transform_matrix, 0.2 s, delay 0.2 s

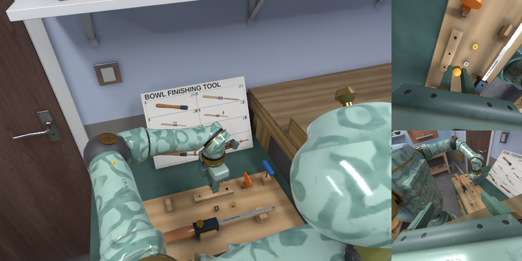R 310 -270 1269, 1 91 -40, 100 1 4, 110. L 475 121 966, 1 -1 -100, -92 -38 -1, 20. Base. Camera -77 180 1664, 77 -2 -64, -5 -100 -3
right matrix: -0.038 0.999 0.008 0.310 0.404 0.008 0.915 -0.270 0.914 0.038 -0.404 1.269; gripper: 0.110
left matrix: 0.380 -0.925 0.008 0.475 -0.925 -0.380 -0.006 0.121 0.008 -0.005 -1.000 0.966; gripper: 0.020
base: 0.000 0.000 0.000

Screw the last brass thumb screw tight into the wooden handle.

right matrix: -0.039 0.999 0.008 0.310 0.405 0.008 0.914 -0.270 0.914 0.039 -0.405 1.269
left matrix: 0.926 -0.376 0.005 0.426 -0.376 -0.926 0.000 0.125 0.005 -0.002 -1.000 0.988; gripper: 0.000
